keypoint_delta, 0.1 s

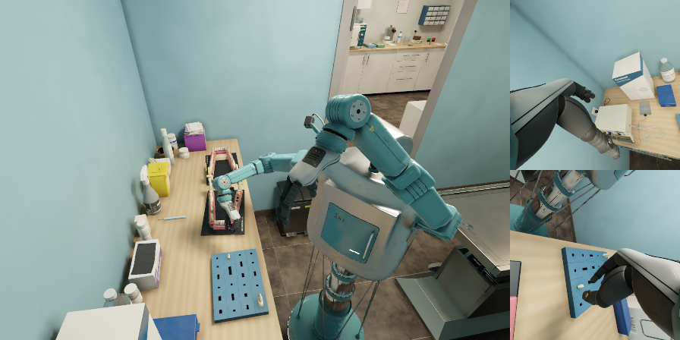R -125 973 876, -25 94 -23, 70 1 -71, 10, tips 16 29 124, 15 65 125, 6 43 74. L 94 415 446, -5 100 -5, 68 8 73, 96, tips 15 12 123, 21 -106 124, 4 -106 125. Base. Camera 1108, 0 58 81, 100 1 0

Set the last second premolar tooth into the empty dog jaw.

R488508486520499473523499492t500500500i500500500m500500499 L500500500500500500500500500 B500500500
